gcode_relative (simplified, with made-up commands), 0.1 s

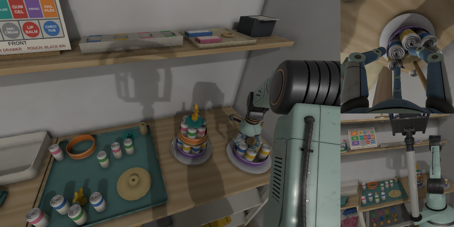R 402 -359 126, 0 -9 -100, -10 -99 9, 58, tips 0 -37 146, 32 18 147, -32 18 147. Base. Camera 52 178 730, 72 -29 -63, -37 -93 0

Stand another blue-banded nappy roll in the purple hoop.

G91 G1 X0.7 Y9.0 Z6.3 A0.2 B0.5 C0.0 S58.0
